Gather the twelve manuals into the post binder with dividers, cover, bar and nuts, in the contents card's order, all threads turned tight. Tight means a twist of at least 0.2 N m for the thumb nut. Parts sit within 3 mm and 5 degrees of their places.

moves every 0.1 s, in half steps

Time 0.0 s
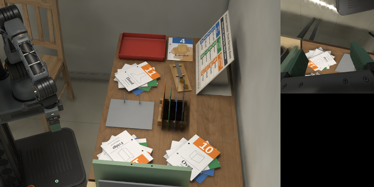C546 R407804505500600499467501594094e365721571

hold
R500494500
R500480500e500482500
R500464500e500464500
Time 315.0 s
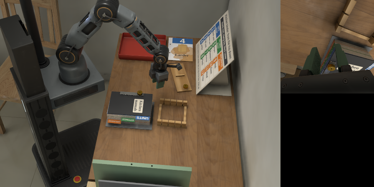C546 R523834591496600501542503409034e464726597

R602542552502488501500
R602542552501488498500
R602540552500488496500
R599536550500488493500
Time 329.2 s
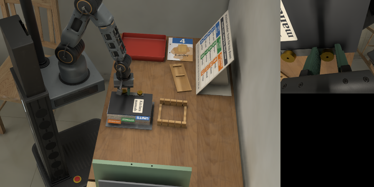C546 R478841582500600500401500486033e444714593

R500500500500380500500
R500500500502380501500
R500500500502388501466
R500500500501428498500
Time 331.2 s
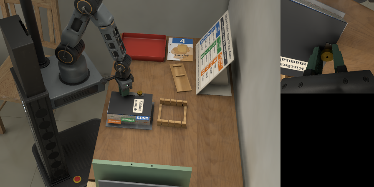C546 R478841582500600500467500594024e444714593

R500498500500620500500
R500498500500620500500
R500498500500622500500
R500498500500622500500
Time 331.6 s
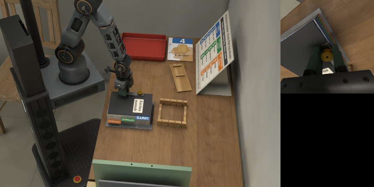C546 R478841582500600500552500585024e444714593

R500498500500622500500
R500498500500620500500
R500498500500620500500
R500498500500622500500
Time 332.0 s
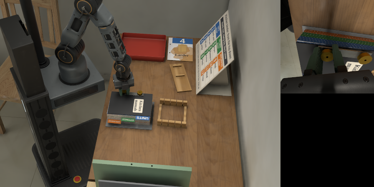C546 R478841582500600500599500512024e444714593

R500498500500620500500
R500498500500620500500
R500498500500620500500
R500498500500620500500
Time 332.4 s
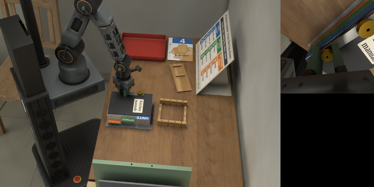C546 R478841582501600500573499431024e444714593

R500498500500622500500
R500498500500622500500
R500498500502612501500
R500498500502572501500
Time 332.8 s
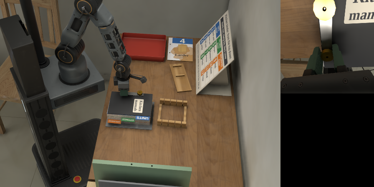C546 R478841582500600500498500400024e444714593

hold
R500498500500504500500
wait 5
R500496500
hold
hold
R500496500500500500510
hold
hold
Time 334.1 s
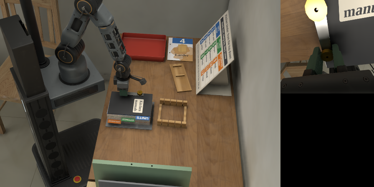C546 R478841582500600500493500400024e444714593

hold
hold
hold
R500500500500474500500
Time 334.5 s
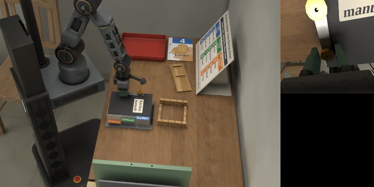C546 R478841582500600500493500400034e444714593

R500500500500426500500
R500500500500390500500
R500500500500380500500
R500500500500380500500
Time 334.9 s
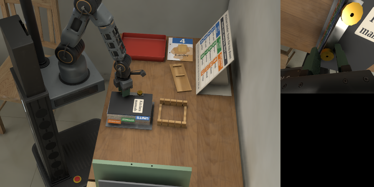C546 R478841582500600500558500418034e444714593

R500500500500380500500
R500500500500378500500
R500500500500378500500
R500500500502380501500
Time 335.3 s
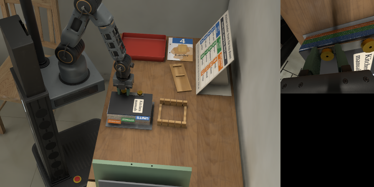C546 R478841582500600500600500493034e444714593

R500500500502378501500
R500500500500380500500
R500500500500380500500
R500500500500380500500
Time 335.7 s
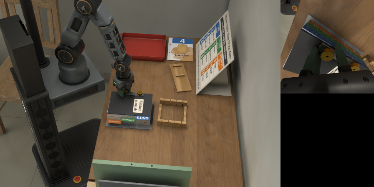C546 R478841582500600500568500573034e444714593

R500500500500378500500
R500500500500380500500
R500500500501380498500
R500500500502380501500
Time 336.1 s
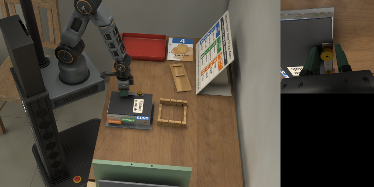C546 R478841582500600500486500599034e444714593

R500500500500378500500
R502500501500378500500
R500500500500380500500
R500500500500378500500
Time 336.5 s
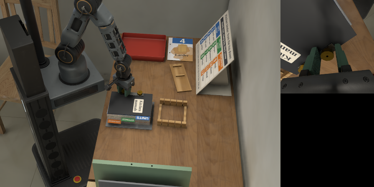C546 R478841583500600500414500550034e444714593

R500500500500380500500
R500498500500378500500
R500498500501380498500
R500500500501380498500
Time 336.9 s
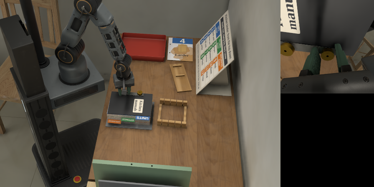C546 R478841583500600500406500465034e444714593

R500500500500380500500
R500500500500406500466
R500500500500452500500
hold
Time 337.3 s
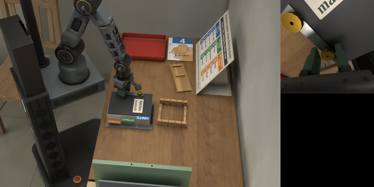C546 R478841583500600500447500415034e444714593

hold
hold
hold
R500500500500526500500
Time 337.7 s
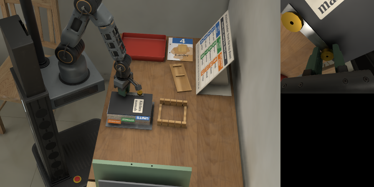C546 R478841582500600500447500415026e444714593

R500500500500574500500
R500500500500610500500
R500500500500618500500
R500500500500620500500
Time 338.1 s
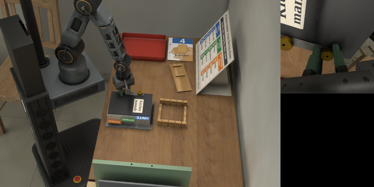C546 R478841582500600500405500468026e444714593

R500500500500620500500
R500500500500622500500
R500500500500620500500
R500500500500620500500
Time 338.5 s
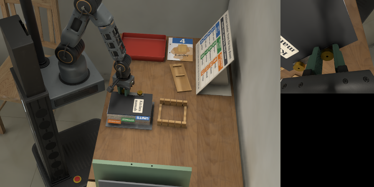C546 R478841582500600500416500554026e444714593

R500500500500620500500
R500500500500622500500
R500500500500622500500
R500500500500622500500
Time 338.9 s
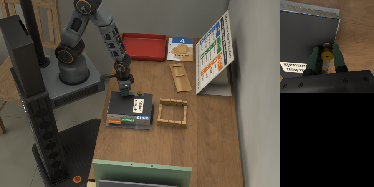C546 R478841582501600500488500599026e444714593

R500500500502622501500
R500500500502620501500
R500500500500620500500
R500500500500622500500
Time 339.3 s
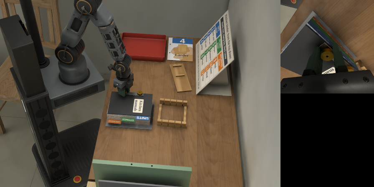C546 R478841582500600500570500572026e444714593

R500500500500622500500
R500500500499620502500
R500500500499620502500
R500500500500622500500
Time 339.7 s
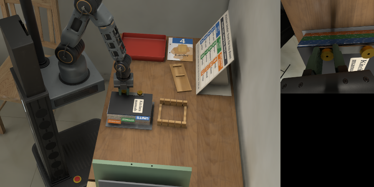C546 R478841582500600500600500491026e444714593

R500498500500622500500
R500498500500620500500
R500498500500622500500
R500498500500622500500
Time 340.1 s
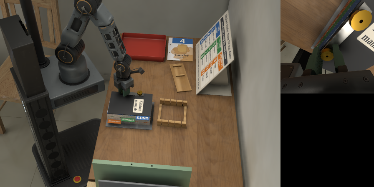C546 R478841582500600500556500417026e444714593

R500498500500622500500
R500498500500594500500
R500498500500546500500
hold
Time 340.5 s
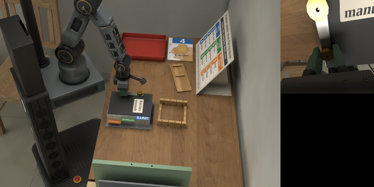C546 R478841582500600500494500400026e444714593

hold
R500498500500500500510
R500498500500500500508
hold
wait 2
